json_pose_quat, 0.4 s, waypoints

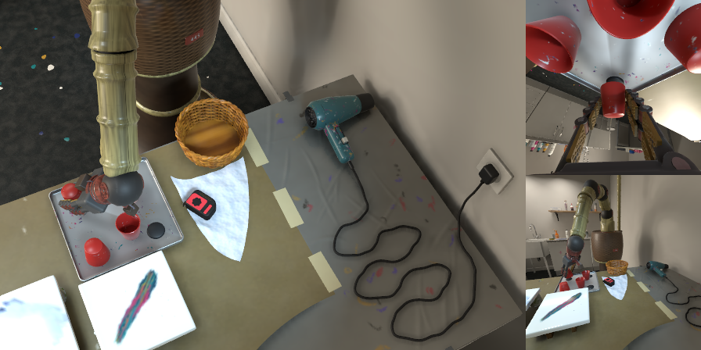R 378 -500 69, -60 -20 -78, 46 -88 -13, 49. Base. Camera 1131 -662 1370, -34 36 -87, 66 75 5
{"arm": {"position": [0.378, -0.500, 0.069], "rotation": [0.020, 0.910, 0.244, -0.334], "gripper": 0.049}, "base": [0.000, 0.000, 0.000]}

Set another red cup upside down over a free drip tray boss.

{"arm": {"position": [0.375, -0.499, 0.061], "rotation": [0.109, 0.890, 0.249, -0.365], "gripper": 0.043}}
